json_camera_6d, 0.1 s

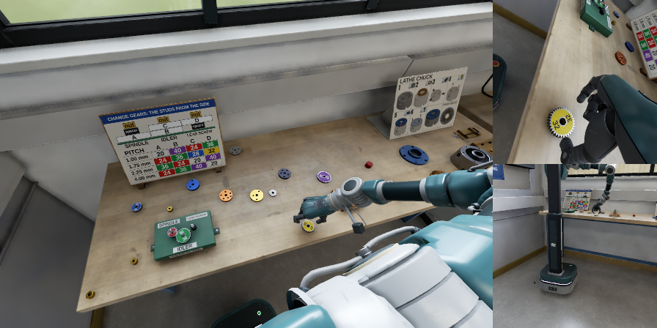R 230 218 737, 0 63 78, -100 -1 1, 39, tips 15 10 115, 15 85 116, 6 43 74, -10 40 66, -21 39 60. Base. Head -25 51. Camera 1601, 0 -62 -78
{"arm": {"position": [0.230, 0.218, 0.737], "rotation": [-0.021, 0.779, -0.627, -1.000, -0.014, 0.015], "gripper": 0.039, "thumb": [0.015, 0.010, 0.115], "index": [0.015, 0.085, 0.116], "middle": [0.006, 0.043, 0.074], "ring": [-0.010, 0.040, 0.066], "little": [-0.021, 0.039, 0.060]}, "base": [0.000, 0.000, 0.000], "head": [-0.429, 0.894]}

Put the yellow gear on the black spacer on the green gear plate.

{"arm": {"position": [0.230, 0.217, 0.737], "rotation": [-0.019, 0.779, -0.627, -1.000, -0.013, 0.014], "gripper": 0.039, "thumb": [0.015, 0.011, 0.113], "index": [0.015, 0.083, 0.114], "middle": [0.006, 0.043, 0.074], "ring": [-0.010, 0.040, 0.066], "little": [-0.021, 0.039, 0.059]}, "base": [0.000, 0.000, 0.000], "head": [-0.429, 0.894]}
